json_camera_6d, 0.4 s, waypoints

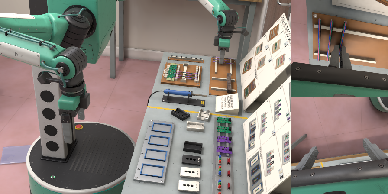R -206 87 1178, -3 85 52, 16 -51 85, 110. L 353 -169 1877, -3 85 52, -17 51 -84, 4. Base. Camera 1621, 3 -85 -52
{"right": {"position": [-0.206, 0.087, 1.178], "rotation": [-0.987, -0.113, 0.119, 0.160, -0.510, 0.845], "gripper": 0.110}, "left": {"position": [0.353, -0.169, 1.877], "rotation": [0.985, 0.117, -0.128, -0.170, 0.509, -0.844], "gripper": 0.004}, "base": [0.000, 0.000, 0.000]}

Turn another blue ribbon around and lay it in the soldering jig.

{"right": {"position": [-0.206, 0.087, 1.178], "rotation": [-0.987, -0.112, 0.119, 0.160, -0.509, 0.846], "gripper": 0.110}, "left": {"position": [0.353, -0.175, 1.874], "rotation": [0.985, 0.118, -0.127, -0.170, 0.503, -0.848], "gripper": 0.006}, "base": [0.000, 0.000, 0.000]}
